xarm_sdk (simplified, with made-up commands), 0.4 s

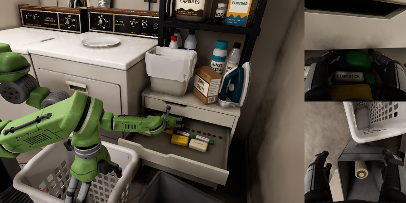R 662 -51 774, 0 0 -100, 17 99 0, 126, tips 18 -74 147, 18 74 147, -18 74 147, -18 -74 147. L 708 632 575, 18 90 -40, 98 -16 8, 56, tips 18 39 146, 18 -33 146, -18 -51 146, -18 51 146. Camera 912 -305 1249, -31 81 -51, 93 37 3
right.set_servo_cartesian([662.0, -51.2, 773.5, 179.9, -0.3, 170.1])
right.set_gripper_position(850)
right.move_thumb(18.4, -73.8, 146.7)
right.move_index(18.4, 73.6, 146.7)
right.move_middle(-18.4, 73.6, 146.7)
right.move_ring(-18.4, -73.6, 146.7)
left.set_servo_cartesian([707.9, 632.0, 575.2, 168.5, -66.1, 91.5])
left.set_gripper_position(375)
left.move_thumb(18.5, 38.6, 146.3)
left.move_index(18.4, -33.0, 145.9)
left.move_middle(-18.4, -51.4, 146.3)
left.move_ring(-18.4, 51.1, 146.2)

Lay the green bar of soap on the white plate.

right.set_servo_cartesian([661.9, -51.2, 773.6, 179.9, -0.3, 170.1])
left.set_servo_cartesian([707.4, 621.2, 582.3, 166.7, -68.7, 94.5])
left.set_gripper_position(512)
left.move_thumb(18.5, 45.1, 146.4)
left.move_index(18.4, -46.5, 146.4)
left.move_middle(-18.4, -41.4, 146.3)
left.move_ring(-18.4, 41.3, 146.2)
